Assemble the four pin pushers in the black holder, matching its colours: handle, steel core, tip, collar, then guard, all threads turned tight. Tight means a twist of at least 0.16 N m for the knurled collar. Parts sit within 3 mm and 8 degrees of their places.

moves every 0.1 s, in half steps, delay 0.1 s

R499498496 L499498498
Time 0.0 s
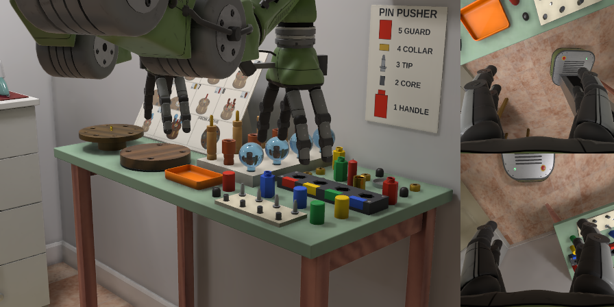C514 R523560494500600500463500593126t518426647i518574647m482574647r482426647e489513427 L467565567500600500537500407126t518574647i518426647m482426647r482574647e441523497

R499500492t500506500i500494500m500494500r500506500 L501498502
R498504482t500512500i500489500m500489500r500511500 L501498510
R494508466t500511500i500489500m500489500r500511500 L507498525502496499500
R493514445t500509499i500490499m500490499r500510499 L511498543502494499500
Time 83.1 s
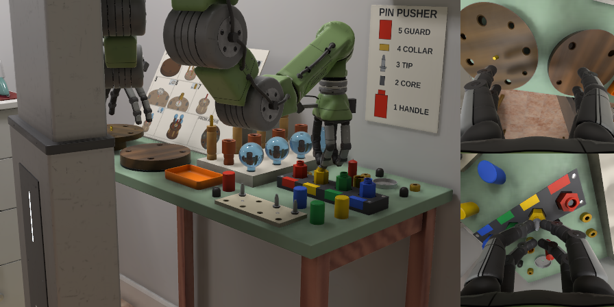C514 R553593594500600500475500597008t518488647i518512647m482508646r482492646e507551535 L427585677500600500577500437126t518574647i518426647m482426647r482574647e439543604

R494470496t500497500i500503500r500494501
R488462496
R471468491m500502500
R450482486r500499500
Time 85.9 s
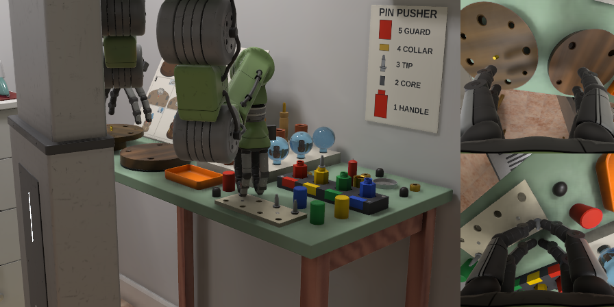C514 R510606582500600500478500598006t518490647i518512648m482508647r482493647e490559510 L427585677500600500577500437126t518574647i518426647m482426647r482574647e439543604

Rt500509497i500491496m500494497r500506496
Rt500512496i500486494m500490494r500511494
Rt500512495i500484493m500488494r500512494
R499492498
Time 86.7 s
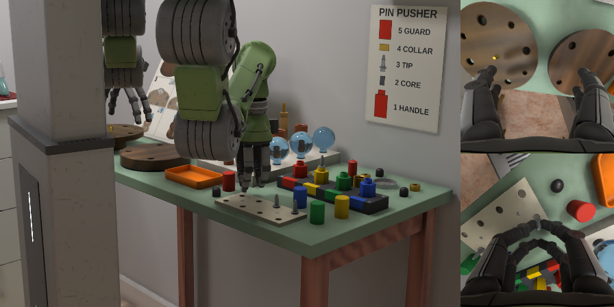C514 R511602584500600500478500598003t518493647i518512647m482506645r482495646e490559512 L427585677500600500577500437126t518574647i518426647m482426647r482574647e439543604

R558466537
R568466544
R575466550
R575468550
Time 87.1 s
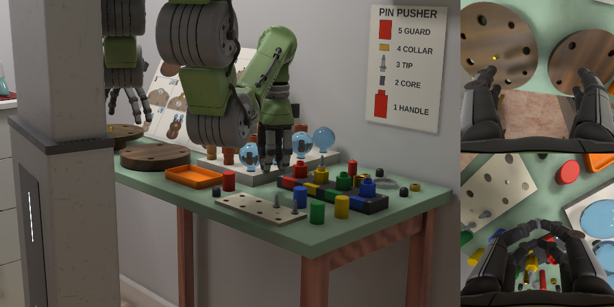C514 R524594592499600500478500598003t518493647i518512647m482506645r482495646e495556523 L427585677500600500577500437126t518574647i518426647m482426647r482574647e439543604

R572472547
R563480539
R549488531
R530498519
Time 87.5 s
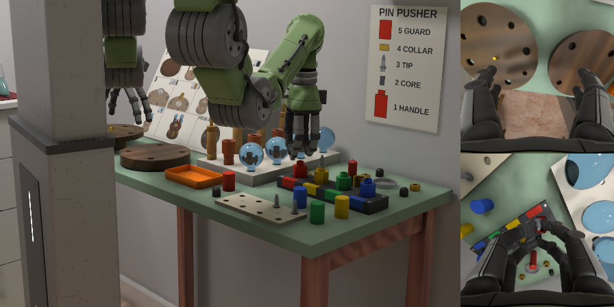C514 R539589603499600499478501598003t518493647i518512647m482506645r482495646e504551538 L427585677500600500577500437126t518574647i518426647m482426647r482574647e439543604

R515504507
R504504501
hold
hold
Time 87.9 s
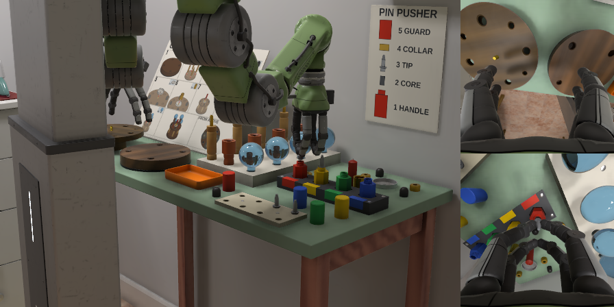C514 R543590605500600500478500598003t518493647i518512647m482506645r482495646e506550541 L427585677500600500577500437126t518574647i518426647m482426647r482574647e439543604

hold
hold
R501502497
R501504497
R499506498
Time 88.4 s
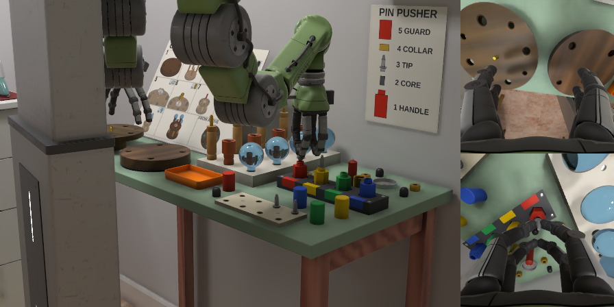C514 R543591605500600500478500598003t518493647i518512647m482506645r482495646e506551541 L427585677500600500577500437126t518574647i518426647m482426647r482574647e439543604

R499508498502500499500
R499508496
R499510496
hold
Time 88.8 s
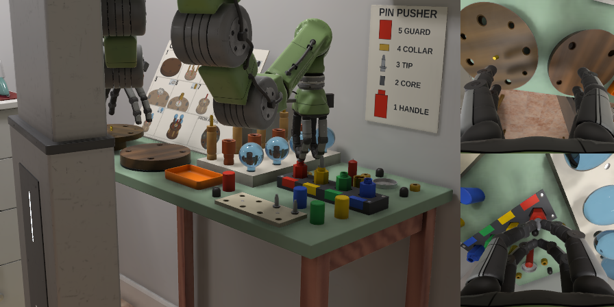C514 R543593605500600500478500598003t518493647i518512647m482506645r482495646e506551540 L427585677500600500577500437126t518574647i518426647m482426647r482574647e439543604

hold
hold
hold
hold
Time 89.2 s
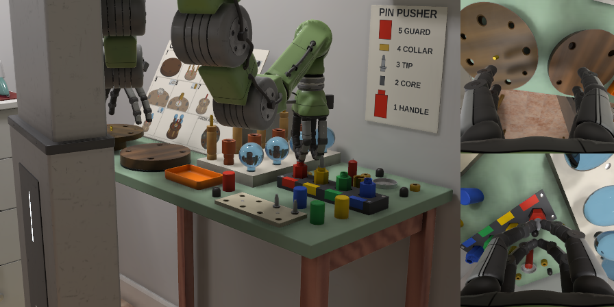C514 R543593605500600500478500598003t518492647i518511647m482506645r482495646e506552540 L427585677500600500577500437126t518574647i518426647m482426647r482574647e439543604

hold
hold
hold
hold
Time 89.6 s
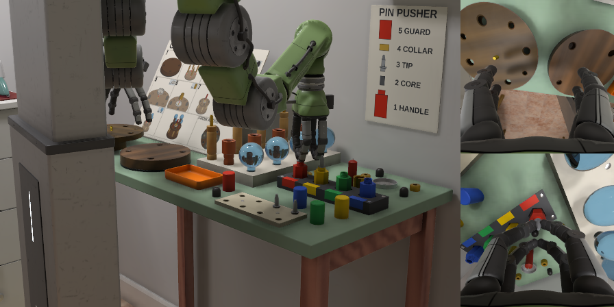C514 R543593605500600500478500598003t518492647i518511647m482506645r482495646e506552540 L427585677500600500577500437126t518574647i518426647m482426647r482574647e439543604

hold
R499500498500496500500t500507497i500488495m500492496r500508496
R499500498500494500500t500502499i500496499m500498499r500502499
Rt500499500i500501500m500501500r500499500
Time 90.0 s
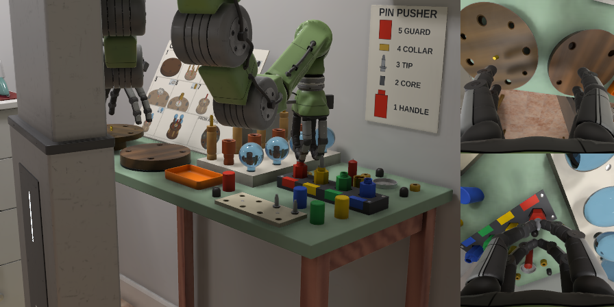C514 R543593605500600500476500597004t518492647i518511647m482506645r482495646e506552540 L427585677500600500577500437126t518574647i518426647m482426647r482574647e439543604

Rt500499500i500502500m500501500r500499500
Rt500499500i500502500m500502500r500498500
R499496498t500498500i500503500m500502500r500498500
R499488498500502500500t500493500i500506500m500506500r500493500
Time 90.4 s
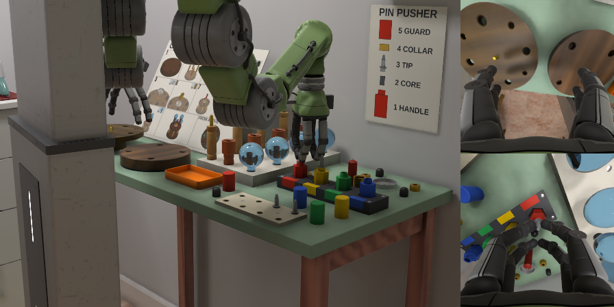C514 R543593605500600500475500597008t518490647i518514647m482508646r482492646e506552540 L427585677500600500577500437126t518574647i518426647m482426647r482574647e439543604

R499480496500504500500m500506501r500493501
R497468492500498500500i500501500m500505501r500494501
R493460487500486500500m500503501
R486470471500468500500m500502500r500498500
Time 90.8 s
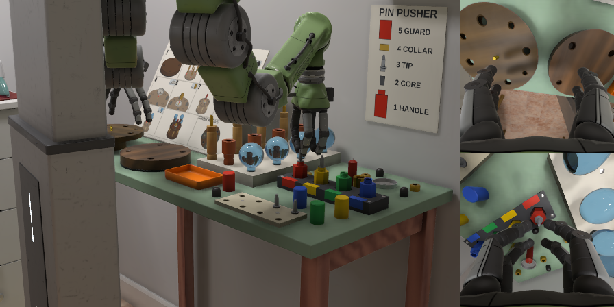C514 R542588604500600500474500597018t518484647i518518647m482514646r482486647e506550541 L427585677500600500578500437126t518574647i518426647m482426647r482574647e439543604

R476484451500450500500
R467500437500432500500m500501500r500499500
R463512430500418500500
R461520431500412500500
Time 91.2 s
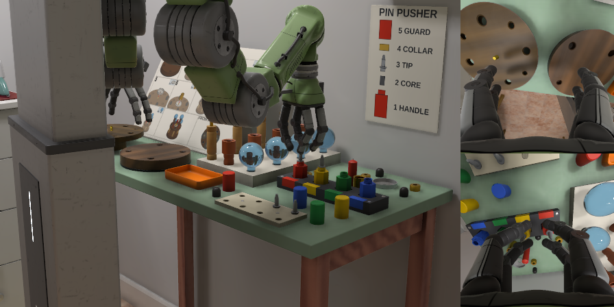C514 R537586593500600501436500577017t518484647i518517647m482516646r482484647e501549532 L427585677500600500578500437126t518574647i518426647m482426647r482574647e439543604

R459524432499410498500
R458528428497410499500
R457532426498412501500
R461538431498422501500
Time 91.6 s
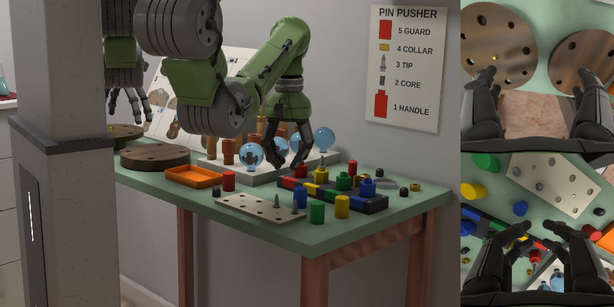C514 R528591578501600500402500520017t518484647i518517647m482516646r482484647e492550516 L427585677500600500577500437126t518574647i518426647m482426647r482574647e439543604

R468542439500438500500
R480544460500460500500
R490546482498480501500
R496538495
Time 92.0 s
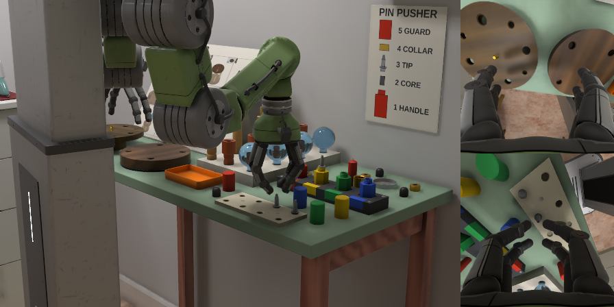C514 R522600568500600500402500479017t518484647i518517647m482516646r482484647e484551502 L427585676500600500577500437126t518574647i518426647m482426647r482574647e439543604

R500526500
R500512500
R499502498502500499500
R499500498
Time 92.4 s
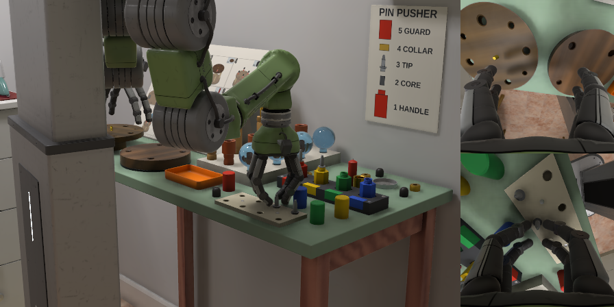C514 R521605568500600500402500478017t518484647i518517647m482516646r482484647e484552501 L427585677500600500577500437126t518574647i518426647m482426647r482574647e439543604

hold
hold
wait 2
R502500499
hold
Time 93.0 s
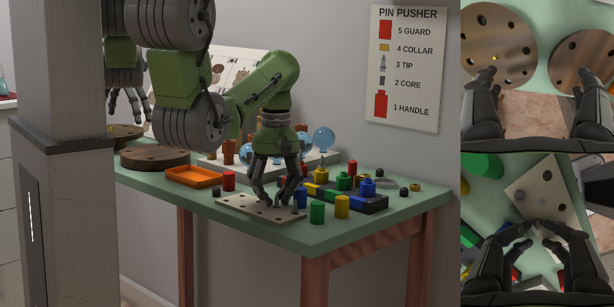C514 R521605568500600500402500478017t518484647i518517647m482516646r482484647e483552501 L427585677500600500577500437126t518574647i518426647m482426647r482574647e439543604

hold
R499498498
hold
R499500498t500506500i500494500m500495500r500505500
R499502498
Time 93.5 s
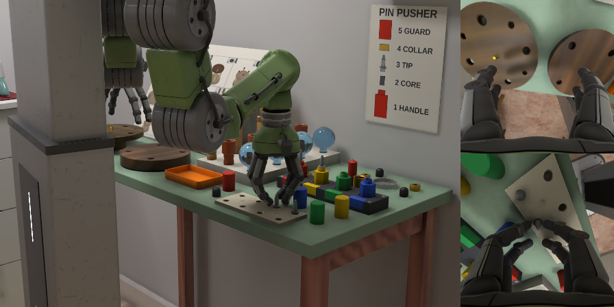C514 R522605568500600500402500478017t518484647i518517647m482516646r482484647e484552501 L427585677500600500577500437126t518574647i518426647m482426647r482574647e439543604

Rt500506500i500494500m500495500r500505500
R499500498t500506500i500494500m500495500r500505500
Rt500502499i500499499m500495500r500505500
Ri500499499m500495500r500505500
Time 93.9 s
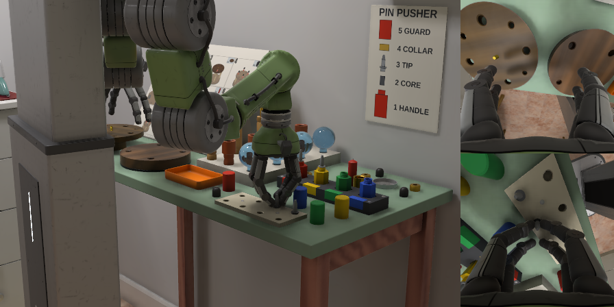C514 R522605567500600500402500478005t518490648i518512648m482510647r482491647e483552501 L427585677500600500577500437126t518574647i518426647m482426647r482574647e439543604

Rt500504498i500495498m500499499r500502499
Rt500507498i500490497m500495497r500505497
Rt500510497i500485495m500490495r500510495
Rt500511495i500483493m500488494r500512494
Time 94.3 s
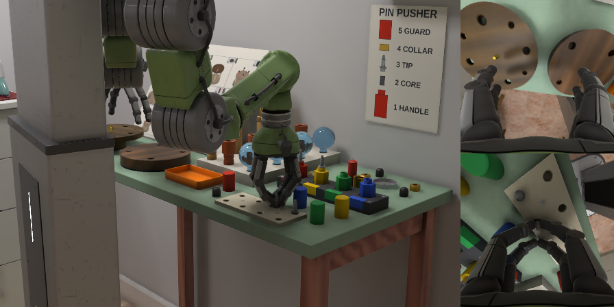C514 R521606567500600500402500478004t518491647i518511647m482507646r482494646e483552501 L427585677500600500577500437126t518574647i518426647m482426647r482574647e439543604

Rm500489495
R499496498
R499486498498500501500
R505472502
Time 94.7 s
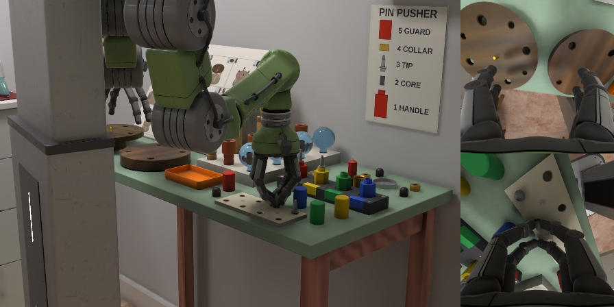C514 R521605567500600500402500478003t518492647i518511647m482506645r482495645e483552501 L427585677500600500577500437126t518574647i518426647m482426647r482574647e439543604

R513460506
R532454514
R556456527
R575462537
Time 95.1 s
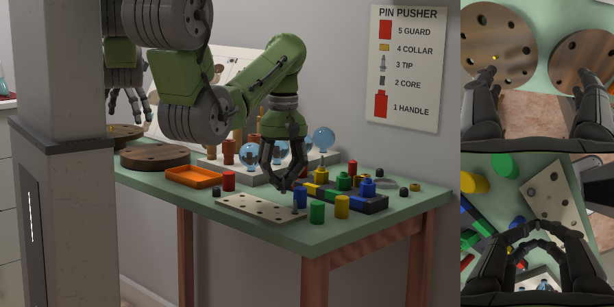C514 R527596570500600500402500478003t518492647i518511647m482506645r482495645e486550505 L427585677500600500577500437126t518574647i518426647m482426647r482574647e439543604

R582470541
R585476542
R587480542
R578484536
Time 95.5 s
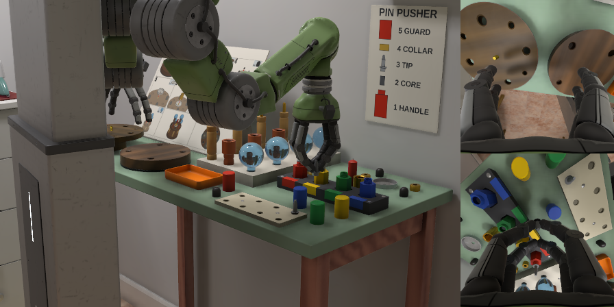C514 R545590579499600499402499478003t518492647i518511647m482506645r482495645e496547520 L427585677500600500578500437126t518574647i518426647m482426647r482574647e439543604

R563490529
R543500521
R525508510
R510508503
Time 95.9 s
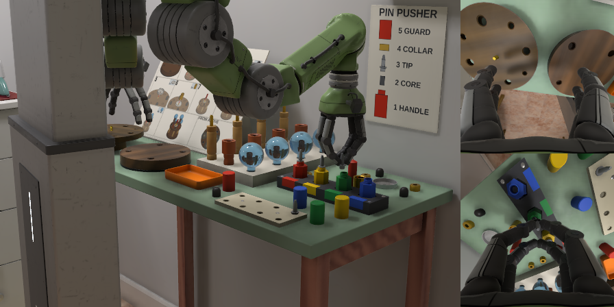C514 R558590586499600499402499478003t518492647i518511647m482506645r482495645e507545531 L427585677500600500577500437126t518574647i518426647m482426647r482574647e439543604

R502504499502500499500
hold
hold
hold
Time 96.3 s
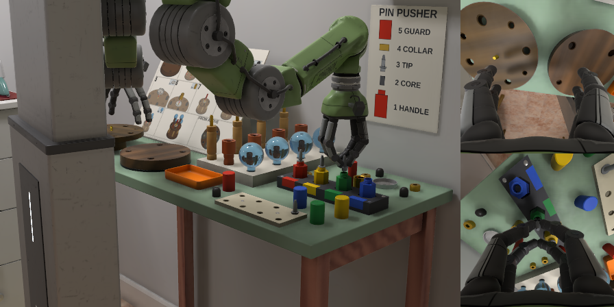C514 R558590586500600500402499478003t518492647i518511647m482506645r482495645e507545531 L427585677500600500578500437126t518574647i518426647m482426647r482574647e439543604

hold
hold
R497498497
hold
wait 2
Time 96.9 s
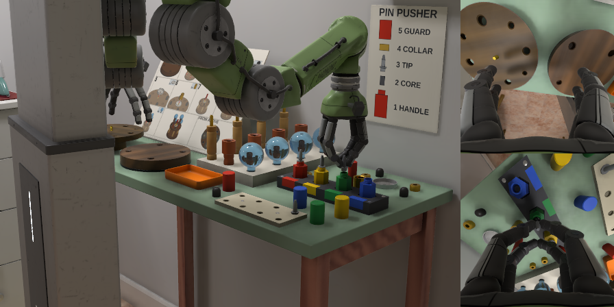C514 R558590586500600500402500478003t518492647i518511647m482506645r482495645e507545531 L427585677500600500577500437126t518574647i518426647m482426647r482574647e439543604

R499500498
R499502498
R499504498
R499508498
R499510498
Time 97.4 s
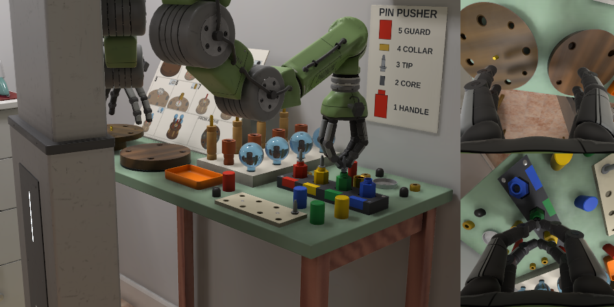C514 R558591586500600500402499478003t518492647i518511647m482506645r482495645e507545531 L427585677500600500577500437126t518574647i518426647m482426647r482574647e439543604

R499510498
R499506498
R499502498
hold
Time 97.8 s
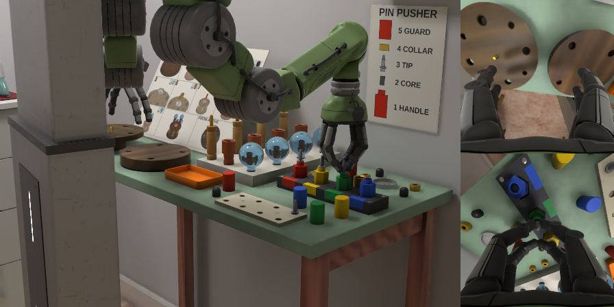C514 R558593586500600500402499478003t518492647i518511647m482506645r482495645e507546531 L427585677500600500578500437126t518574647i518426647m482426647r482574647e439543604

hold
R499500496502498499500t500505498i500491497m500495498r500505498
R499500496502494499500t500501500i500499500m500499500r500501500
Rt500499500i500501500m500501500r500499500
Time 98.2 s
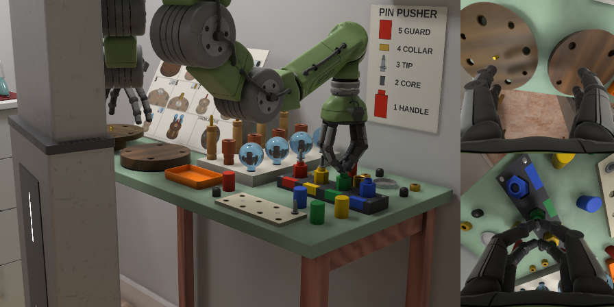C514 R558593586500600500403500477003t518491647i518511647m482506645r482494646e507546531 L427585677500600500577500437126t518574647i518426647m482426647r482574647e439543604

Rt500499500i500502500m500502500r500498500
Rt500498499i500502499m500502499r500498499
R499496498t500497500i500503500m500503500r500497500
R499490498500502500500t500494499i500506499m500506500r500493500
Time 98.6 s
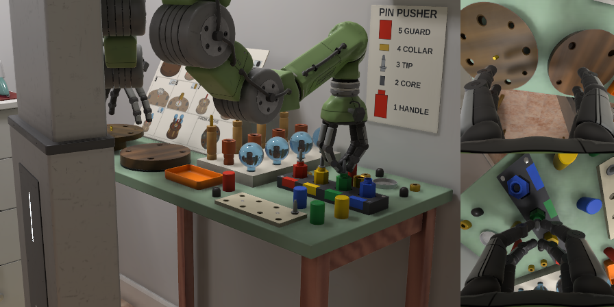C514 R558593586500600500403500475008t518489647i518513647m482508646r482492646e507547530 L427585677500600500577500437126t518574647i518426647m482426647r482574647e439543604

R499482498500504500500i500504500m500506501r500493501
R496470495t500497500i500502500m500505501
R488466489500496500500m500503501
R474476475500488500500r500498500
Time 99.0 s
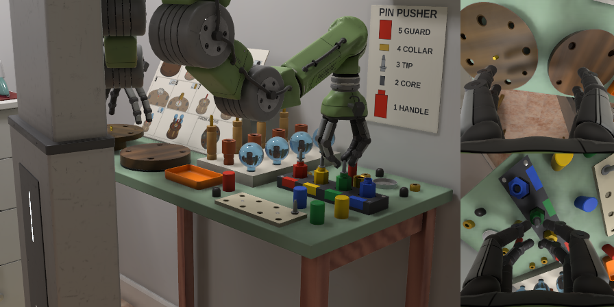C514 R558589585500600500403500477018t518484646i518517647m482514646r482486646e507545531 L427585677500600500577500437126t518574647i518426647m482426647r482574647e439543604

R458492460500480500500i500499500
R449508450500474500500m500501500r500499500
R443518446500468500500
R442522444498464501500
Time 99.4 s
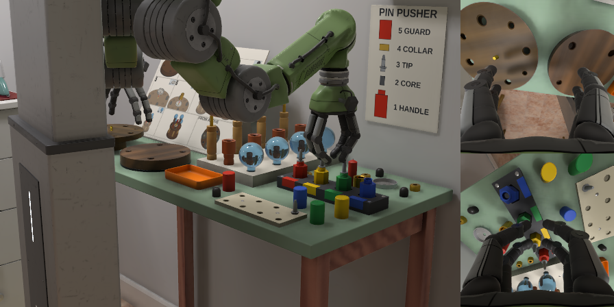C514 R550587578500600500407500464017t518483647i518517647m482515647r482484646e499545523 L427585677500600500578500437126t518574647i518426647m482426647r482574647e439543604

R442524444498464501500
R442526444500464500500
R443526446500466500500
R449528450499472503500
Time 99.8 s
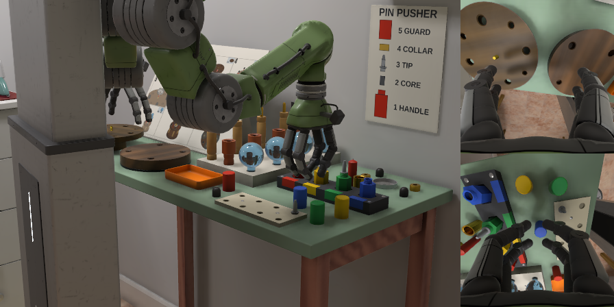C514 R537592566501600500420501440017t518483647i518516647m482516647r482484646e487546509 L427585677500600500577500437126t518574647i518426647m482426647r482574647e439543604

R457532456499478503500
R473540471500486500500
R487542488500492500500
R497536497
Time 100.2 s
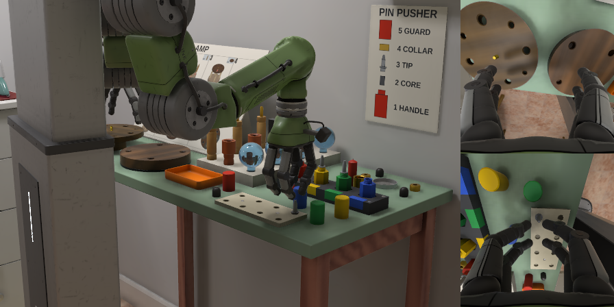C514 R528599557500600500432500427017t518483647i518516647m482516647r482484646e478547499 L427585677500600500577500437126t518574647i518426647m482426647r482574647e439543604

R500524500
R502512499
hold
R499500498
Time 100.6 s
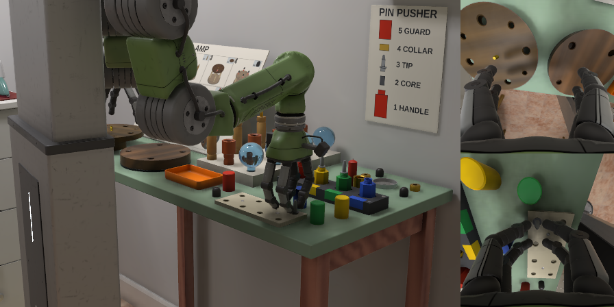C514 R527605557500600500433500426017t518483647i518516647m482516647r482484646e478548498 L427585677500600500577500437126t518574647i518426647m482426647r482574647e439543604

hold
Rt500503500i500496500m500497500r500502501
R499502498t500506500i500494500m500495500r500504501
Ri500494500m500495500r500505500
R500502500t500506500i500494500m500495500r500506500
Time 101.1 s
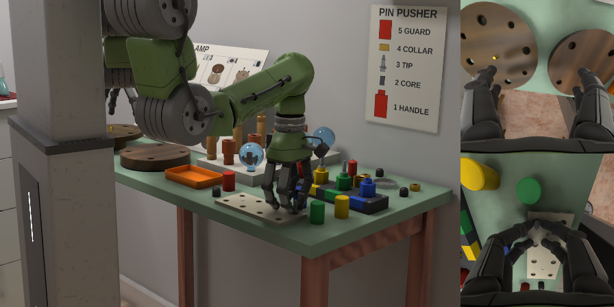C514 R527606557500600500433500426009t518487647i518512647m482513647r482486647e478548498 L427585677500600500577500437126t518574647i518426647m482426647r482574647e439543604

Rt500506500i500494500m500495500r500506500
Rt500500499i500499499m500495500r500506500
Rm500495500r500506500
Rt500506498i500492497m500497498r500504498
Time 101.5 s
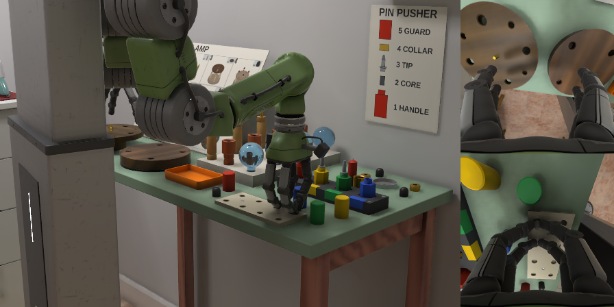C514 R527606557500600500433500426006t518489647i518511648m482508647r482493647e478548498 L427585677500600500577500437126t518574647i518426647m482426647r482574647e439543604

Rt500511497i500488496m500492496r500508495
Rt500513495i500483493m500488493r500512492
Rr500512494
R499498498
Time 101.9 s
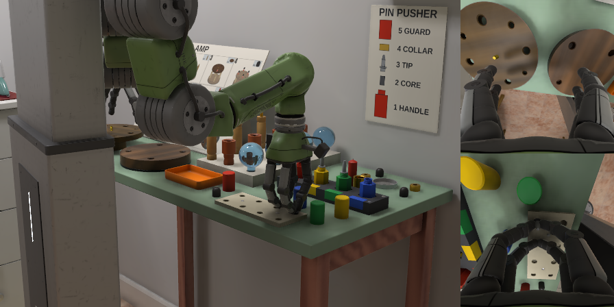C514 R527606557500600500433500426003t518491647i518510647m482506645r482495645e478548498 L427585677500600500577500437126t518574647i518426647m482426647r482574647e439543604

R499492498r500511495
R503482501
R515474505
R529470511
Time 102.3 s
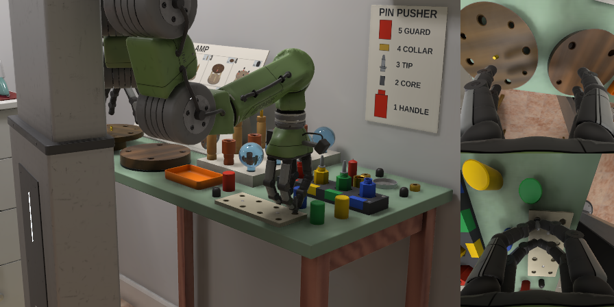C514 R528603557500600500433500426003t518491647i518511648m482506645r482494646e478548499 L427585677500600500577500437126t518574647i518426647m482426647r482574647e439543604

R549468519
R567466527
R580466534
R587468535
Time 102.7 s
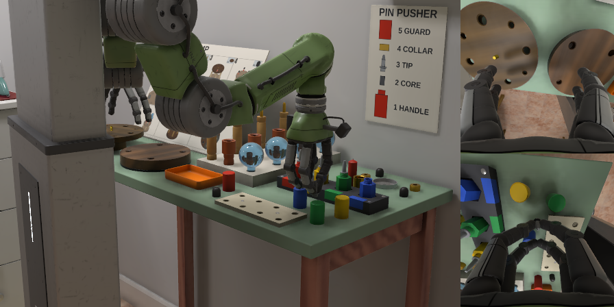C514 R540596562500600500433500426003t518491647i518511648m482506645r482494646e485547507 L427585677500600500577500437126t518574647i518426647m482426647r482574647e439543604

R588470535
R586472533
R572480530
R557488524
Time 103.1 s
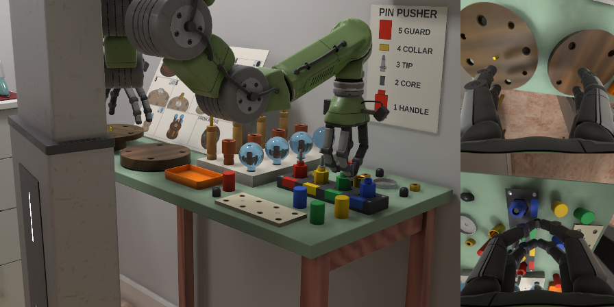C514 R559590570499600500433499426003t518491647i518511648m482506645r482494646e500544521 L427585677500600500577500437126t518574647i518426647m482426647r482574647e439543604

R537498515
R518506504
hold
R499500498
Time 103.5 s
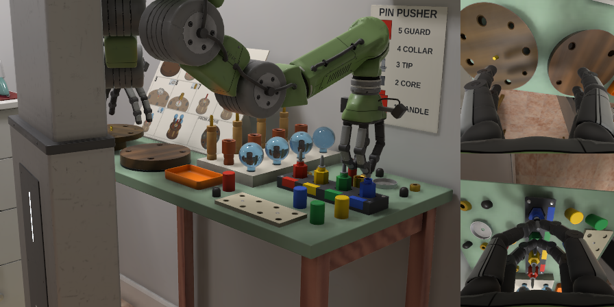C514 R566590573499600500433499426003t518491647i518511648m482506645r482494646e507543526 L427585677500600500577500437126t518574647i518426647m482426647r482574647e439543604

hold
hold
hold
R499502498
R497504499
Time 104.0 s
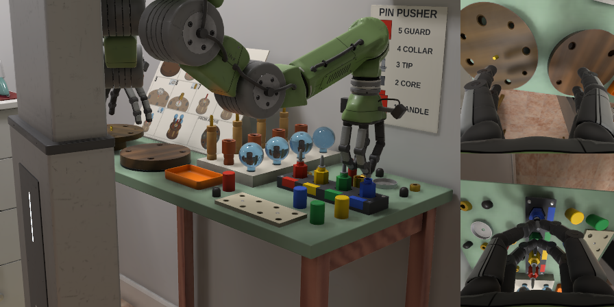C514 R566590573500600500433500426003t518491647i518511648m482506645r482494646e507543526 L427585677500600500577500437126t518574647i518426647m482426647r482574647e439543604

R497506499
R499508498
R499510498
R499510498
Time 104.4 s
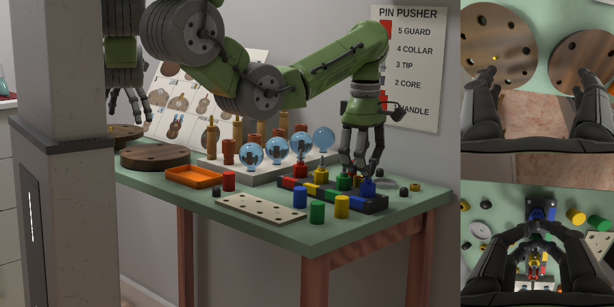C514 R566592573500600500433500426003t518491647i518511648m482506645r482494646e507544526 L427585677500600500578500437126t518574647i518426647m482426647r482574647e439543604

hold
hold
hold
hold
